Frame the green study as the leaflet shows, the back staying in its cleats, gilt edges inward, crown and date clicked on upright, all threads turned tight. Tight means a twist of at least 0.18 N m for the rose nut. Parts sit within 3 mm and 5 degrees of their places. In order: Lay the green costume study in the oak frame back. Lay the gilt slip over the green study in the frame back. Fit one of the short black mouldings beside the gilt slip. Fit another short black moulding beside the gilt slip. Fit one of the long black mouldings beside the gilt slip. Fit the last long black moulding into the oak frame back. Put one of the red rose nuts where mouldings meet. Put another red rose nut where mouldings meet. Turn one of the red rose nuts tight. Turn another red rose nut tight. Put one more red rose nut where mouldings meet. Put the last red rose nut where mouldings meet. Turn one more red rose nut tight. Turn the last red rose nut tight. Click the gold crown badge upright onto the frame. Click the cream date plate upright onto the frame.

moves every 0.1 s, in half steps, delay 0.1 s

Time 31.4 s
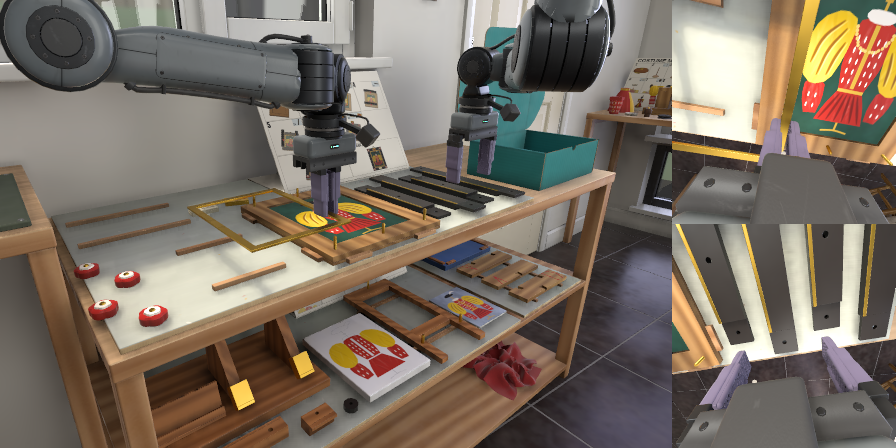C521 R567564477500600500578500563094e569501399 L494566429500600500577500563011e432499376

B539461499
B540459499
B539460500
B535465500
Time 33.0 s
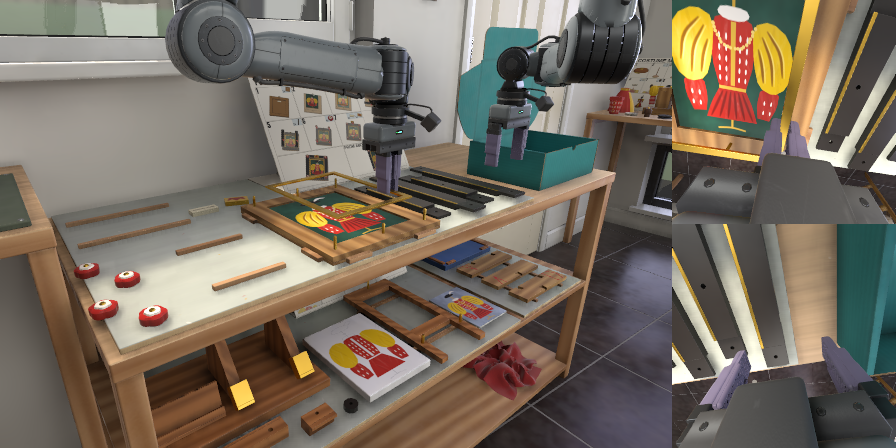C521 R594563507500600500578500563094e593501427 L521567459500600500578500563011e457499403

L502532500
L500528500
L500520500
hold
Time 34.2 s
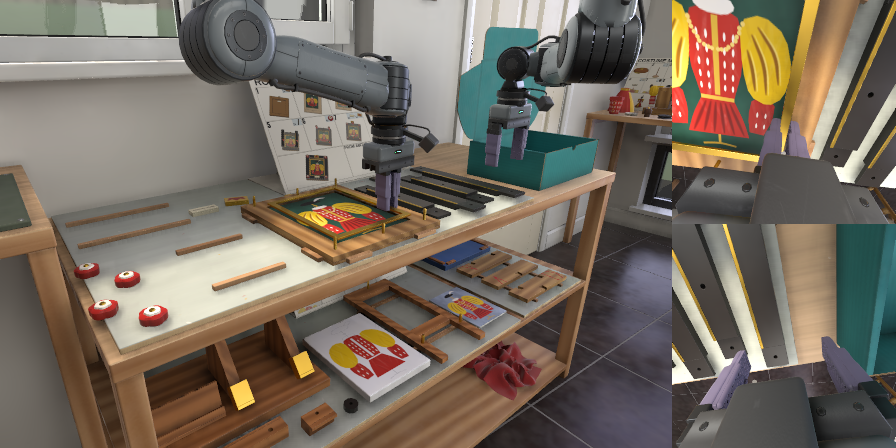C521 R594563507500600500578500563094e593501427 L521576460502600501578498563011e464498396

L500504500
L502504500
L500502498500502500500
L498500498
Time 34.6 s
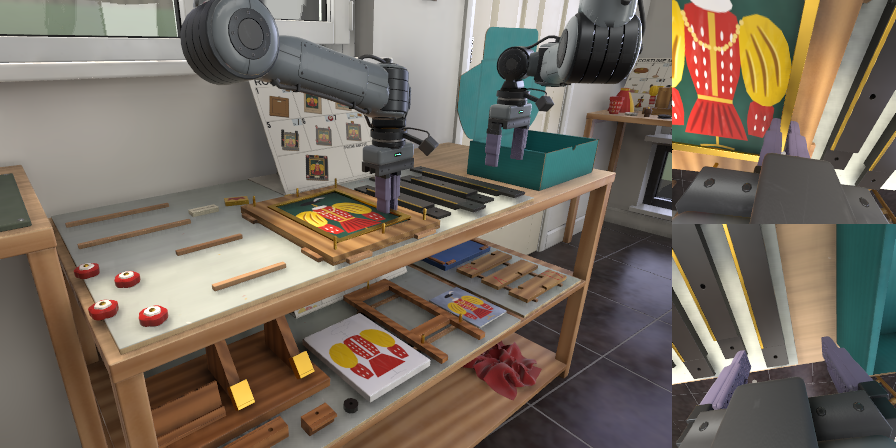C521 R594563507500600500578500563094e593501427 L522577460502600502578498563011e465498396

L496500497
hold
L498500500
hold
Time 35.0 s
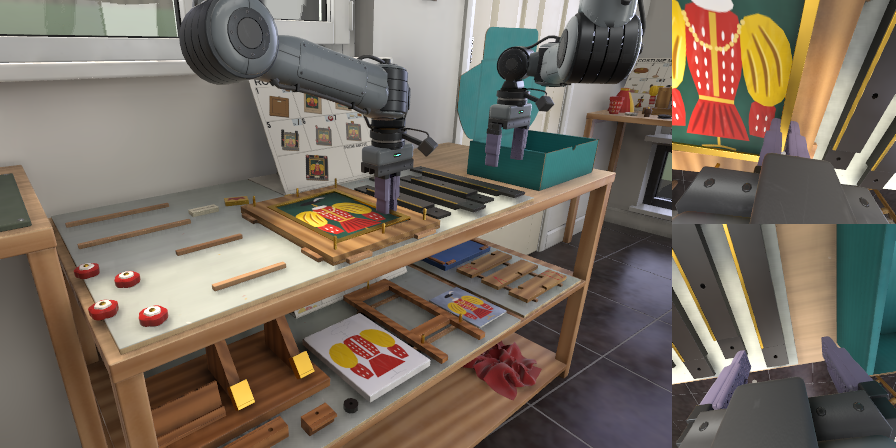C521 R594563507500600500578500563094e593501427 L521577459502600502578498563011e465498395

hold
hold
L500500500500500500512
hold
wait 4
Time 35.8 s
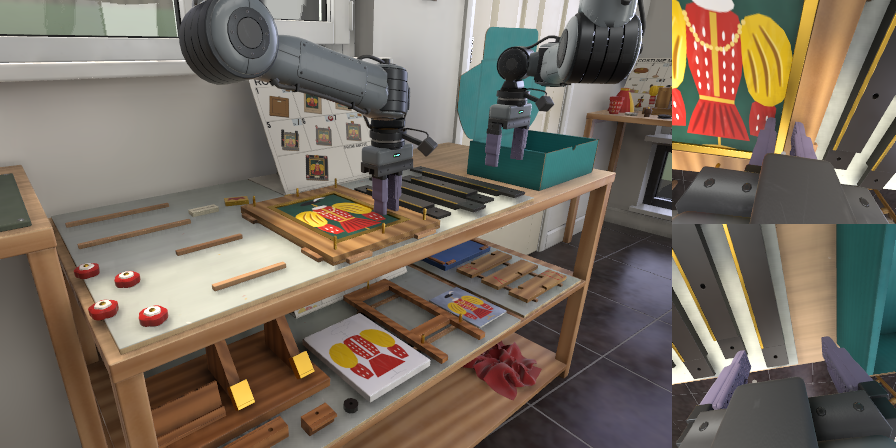C521 R594563507500600500578500563094e593501427 L521577459502600502578498563023e465498395

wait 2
L500488500
L500476500
L499462504500506500500
L501454506500518500504
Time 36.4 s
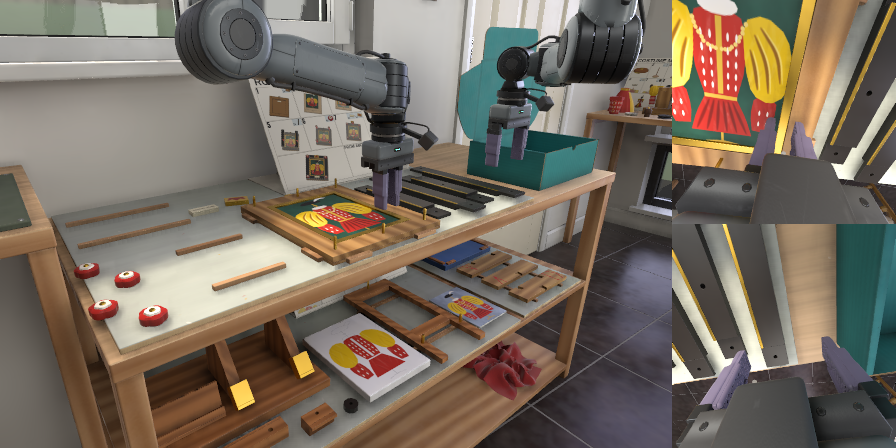C521 R595563507500600500578500563094e593501427 L521572459502600502579498561023e461498397

L504462513500540500500
L507476518500560502509
L508490522500576502500
L509498528500584502504
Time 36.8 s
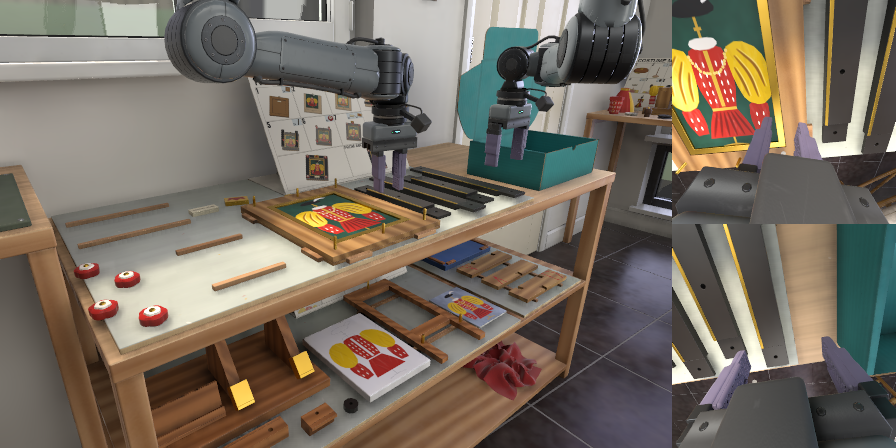C521 R594563507500600500578500563094e593501427 L522566463501600501597498523032e457499403

L509500526500588502500
L509500528502588500504
L509500528502588500500
L509500526500588500504
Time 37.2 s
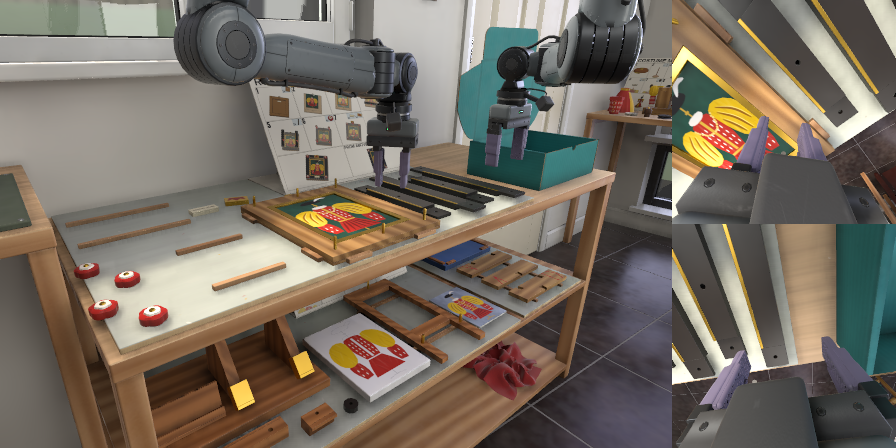C521 R594563507500600500578500563094e593501427 L524566469501600501590500456039e460500406

L509500526500588500500
L509500526500588502505
L509500528500588502500
L509498528500588500504
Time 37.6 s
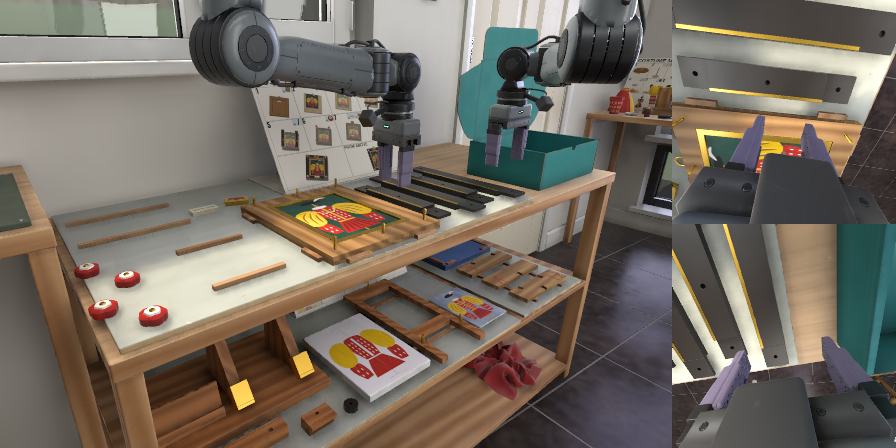C521 R594563507500600500578500563094e594501427 L526566475500600501542500409048e464501410

L509500526500588500500
L509500528500588500504
L509500528500588500500
L509500526500586500504
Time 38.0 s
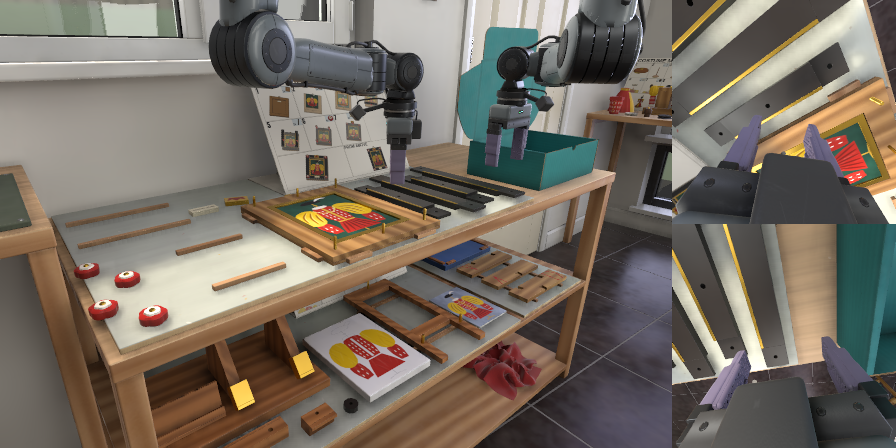C521 R594563507500600500578500563094e594501427 L529566481501600500475500403056e469501416

L510502524500584500500
L510508524500576500500
L507520520500558500500
L502532511500536500500
